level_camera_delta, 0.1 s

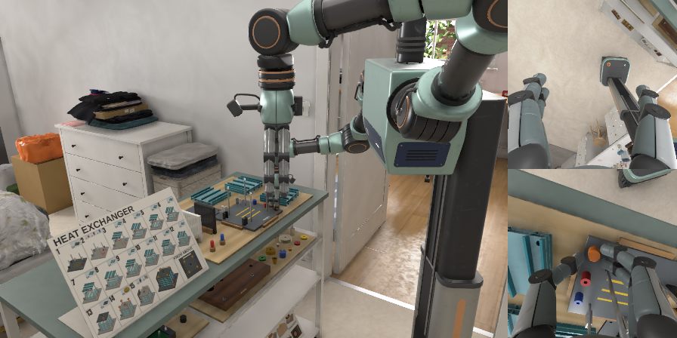R 73 709 1547, 0 100 0, -27 0 -96, 23, tips 0 -21 146, 12 20 147, -12 19 146. L 35 244 668, 0 100 0, 8 0 100, 126, tips 0 75 145, 12 -74 147, -12 -74 147. Base. Camera 759, -1 33 94, 100 3 0

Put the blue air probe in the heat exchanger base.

R500465500500500500501t500500500i500501500m500500500 L500500500 B500500500
